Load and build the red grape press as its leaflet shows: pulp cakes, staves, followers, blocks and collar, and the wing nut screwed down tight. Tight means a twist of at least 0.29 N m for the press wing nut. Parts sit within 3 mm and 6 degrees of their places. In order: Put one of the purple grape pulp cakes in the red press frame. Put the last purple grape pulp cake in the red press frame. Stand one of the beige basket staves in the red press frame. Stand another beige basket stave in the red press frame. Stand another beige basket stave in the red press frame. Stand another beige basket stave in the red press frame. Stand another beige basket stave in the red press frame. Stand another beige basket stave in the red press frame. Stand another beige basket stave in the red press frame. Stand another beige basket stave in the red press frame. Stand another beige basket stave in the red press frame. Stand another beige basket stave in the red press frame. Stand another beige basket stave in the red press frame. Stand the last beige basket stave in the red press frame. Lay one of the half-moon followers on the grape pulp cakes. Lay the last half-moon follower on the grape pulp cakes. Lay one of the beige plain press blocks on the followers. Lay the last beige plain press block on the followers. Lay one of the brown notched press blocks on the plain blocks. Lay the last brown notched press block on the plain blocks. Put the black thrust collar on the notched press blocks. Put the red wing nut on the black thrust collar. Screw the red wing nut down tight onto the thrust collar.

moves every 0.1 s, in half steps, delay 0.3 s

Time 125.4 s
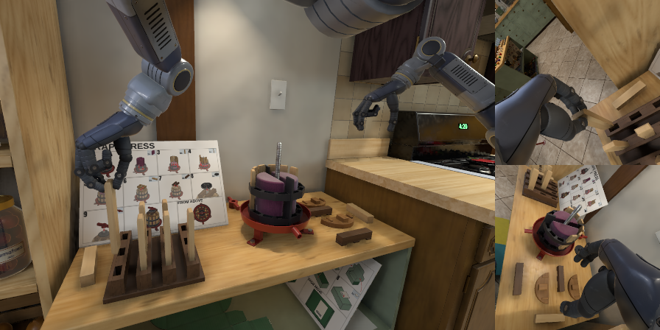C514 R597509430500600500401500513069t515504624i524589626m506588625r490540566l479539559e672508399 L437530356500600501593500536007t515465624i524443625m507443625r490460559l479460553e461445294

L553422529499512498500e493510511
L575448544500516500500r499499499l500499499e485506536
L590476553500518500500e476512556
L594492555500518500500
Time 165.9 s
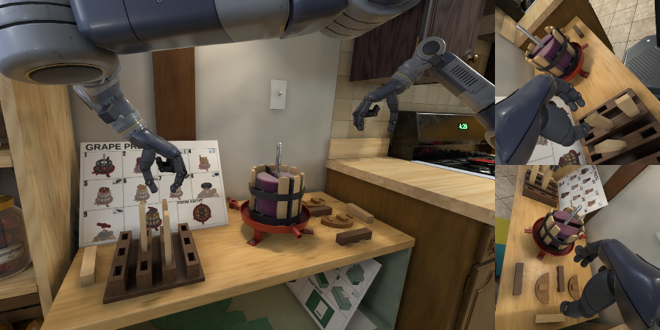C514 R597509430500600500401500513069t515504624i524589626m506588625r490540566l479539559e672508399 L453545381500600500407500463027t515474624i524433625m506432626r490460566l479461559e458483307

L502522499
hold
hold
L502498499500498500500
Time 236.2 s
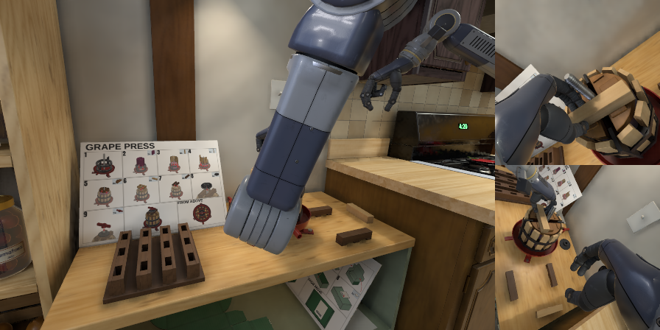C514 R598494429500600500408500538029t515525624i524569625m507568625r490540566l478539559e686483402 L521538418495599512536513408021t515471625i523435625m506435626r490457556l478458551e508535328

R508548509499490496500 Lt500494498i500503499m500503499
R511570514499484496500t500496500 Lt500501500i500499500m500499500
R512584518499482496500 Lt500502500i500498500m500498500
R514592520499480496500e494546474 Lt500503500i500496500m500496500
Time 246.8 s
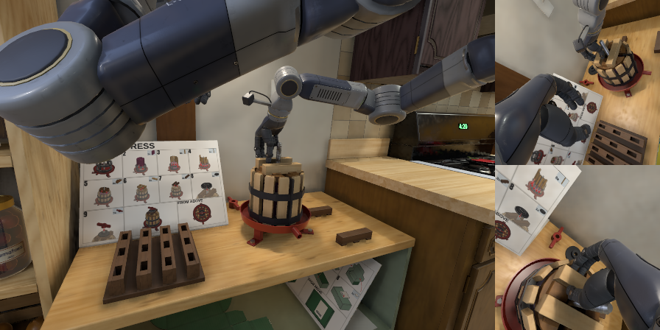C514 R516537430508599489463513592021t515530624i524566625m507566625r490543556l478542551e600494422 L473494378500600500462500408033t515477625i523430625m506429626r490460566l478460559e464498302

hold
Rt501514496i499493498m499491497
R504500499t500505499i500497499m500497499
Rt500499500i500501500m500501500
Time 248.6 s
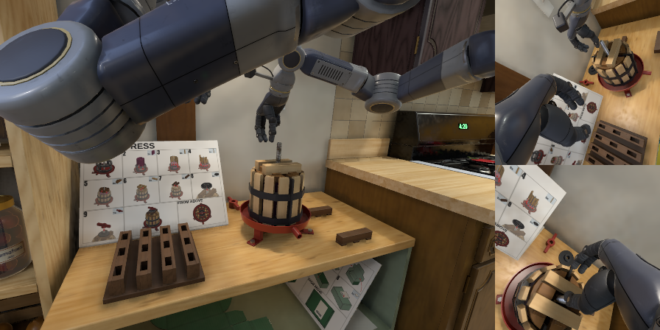C514 R518514431508599490463512592038t515520624i524573625m507573625r490541564l478540557e599482426 L473494378500600500462500408033t515477625i523430625m506429626r490460566l478460559e465498302

R598492544504500505500e592518515
R598500544505502503500l501499501e594520508
R598500541504502502500e597520501
R598498541504500502500e596518494
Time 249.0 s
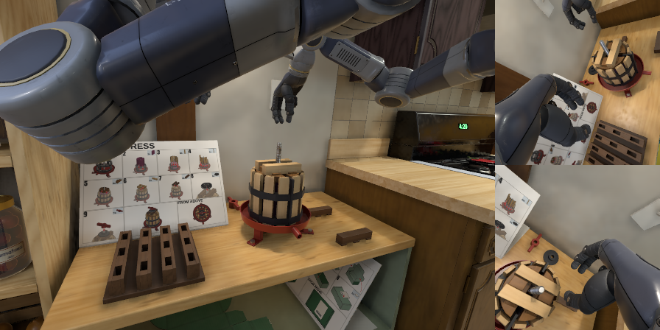C514 R534505438505600493462509592038t515520624i524573625m507573625r490541566l478540559e616482431 L473494378500600500462500408033t515477625i523430625m506429626r490460566l478460559e465498302

R597500542505500503500e597520485
R597506542
R596516541503502503500
R579542533504502502500
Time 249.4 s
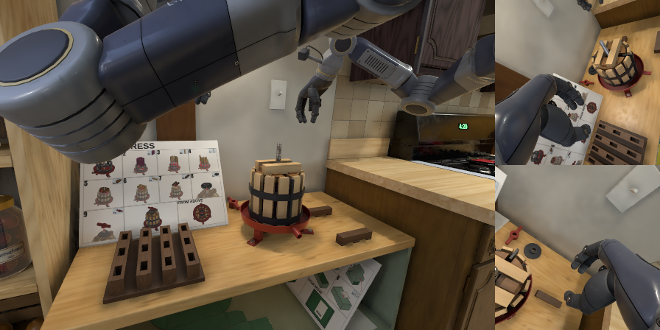C514 R555505448503600497463504593038t515520624i524573625m507573625r490541566l479539560e638487429 L473494378500600500462500408033t515477625i523430625m506429626r490460566l478460559e465498302

R560570526504500502500e564550452
R534590513e543554452
R514600504e523554455
R502604499e513552459
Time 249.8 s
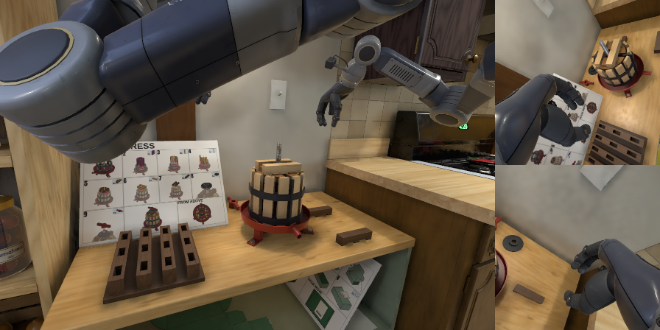C514 R573512456501600499464501593038t515520624i524573625m507573625r490541566l479539560e655496421 L473494378500600500462500408033t515477625i523430625m506429626r490460566l478460559e465498302

R500606497e507550458
R502604496e504548458
R503604497e503542459
R502604499e499538462
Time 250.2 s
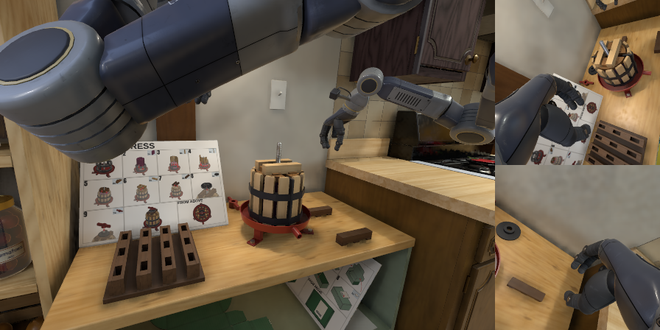C514 R576534458500600500463501593038t515520624i524573625m507573625r490541566l479539560e659508411 L473494378500600500462500408033t515477625i523430625m506429626r490460566l478460559e465498302

R502604499e495536463
R502600499e493534467
R502594499e490528472
R503576497e491520479
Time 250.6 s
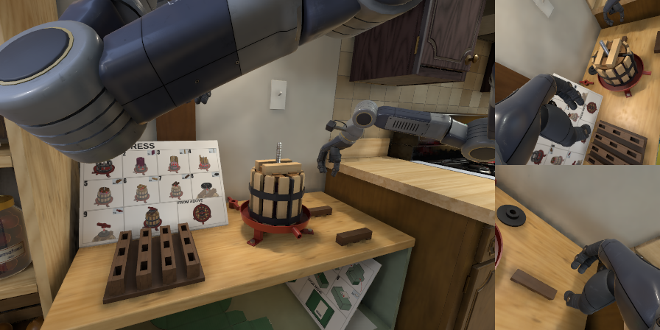C514 R576557458500600500463501593038t515520624i524573625m507573625r490541566l479539560e658516402 L473494378500600500462500408033t515477625i523430625m506429626r490460566l478460559e465498302

R503554497
R502528499
hold
hold
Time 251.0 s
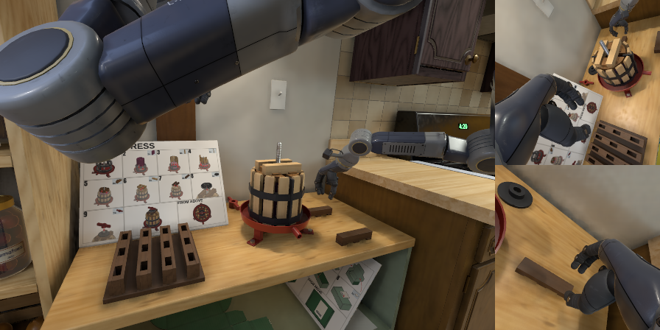C514 R576576458501600500463501593038t515520624i524573625m507573625r490541566l479539560e657521397 L473494378500600500462500408033t515477625i523430625m506429626r490460566l478460559e465498302

hold
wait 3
R499498498
hold
R502500499
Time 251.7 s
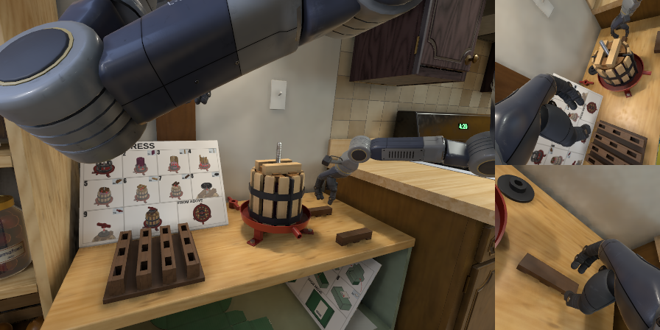C514 R576578458500600500463500593038t515520624i524573625m507573625r490541566l479539560e656521397 L473494378500600500462500408033t515477625i523430625m506429626r490460566l478460559e465498302

hold
R502502499
R503520497
R503538497
R503544497
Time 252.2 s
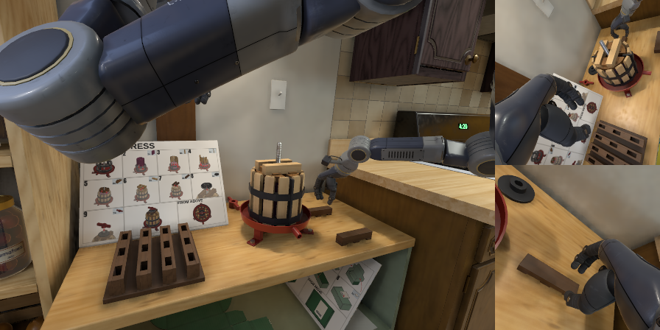C514 R576578458500600500463500593038t515520624i524573625m507573625r490541566l479539560e656522397 L473494378500600500462500408033t515477625i523430625m506429626r490460566l478460559e465498302

R502538499
R502522499
hold
hold
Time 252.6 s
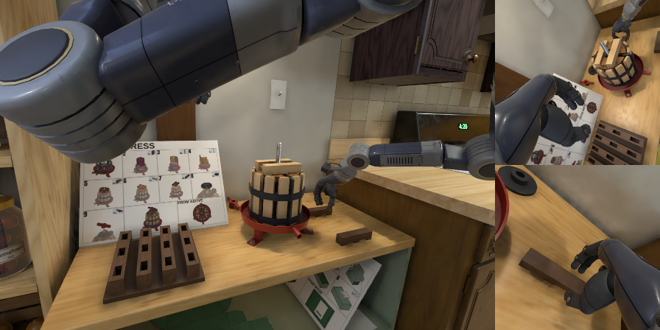C514 R576586458500600500463500593038t515520624i524573625m507573625r490541566l479539560e654524395 L473494378500600500462500408033t515477625i523430625m506429626r490460566l478460559e465498302

Rt500503500i500497500m499496500
R502500499t500504500i500496500m499495500
Rm500495500
Rt500503501i500496501m500495500
Rt500503501i500496501m500495500
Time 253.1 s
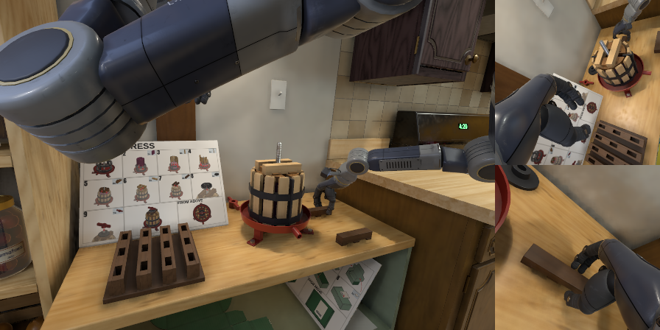C514 R576588458500600500463500593035t515522624i524571625m506572625r490541566l479539560e654524395 L473494378500600500462500408033t515477625i523430625m506429626r490460566l478460559e465498302

Rt500503500i499495500m500495500
Rt500505500i499493500m500495500
Rt500501500i500493500m500499500
Rt500505499i500497499m500498499
